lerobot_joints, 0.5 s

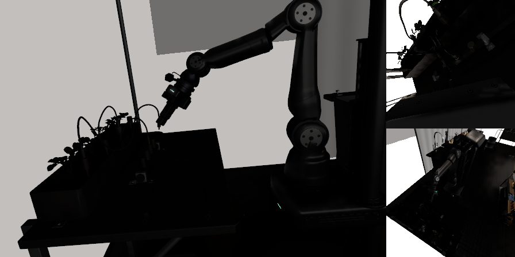R joints 7 7 97 21 38 5, 535 -9 140, 64 14 -76, -26 -88 -39, 10. Torso joints 341. Base. Camera 379 865 348, 6 -96 -27, -99 -3 -11
{"j1.pos": 7.1, "j2.pos": 7.5, "j3.pos": 96.9, "j4.pos": 20.9, "j5.pos": 38.3, "j6.pos": 4.6, "grip.pos": 9, "t1.pos": 341.2, "forward.pos": 0.0, "left.pos": 0.0, "turn_left.pos": 0.0}

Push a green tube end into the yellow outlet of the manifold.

{"j1.pos": 4.5, "j2.pos": 16.2, "j3.pos": 90.1, "j4.pos": -12.1, "j5.pos": 37.0, "j6.pos": 19.8, "grip.pos": 0, "t1.pos": 341.2, "forward.pos": 0.0, "left.pos": 0.0, "turn_left.pos": 0.0}
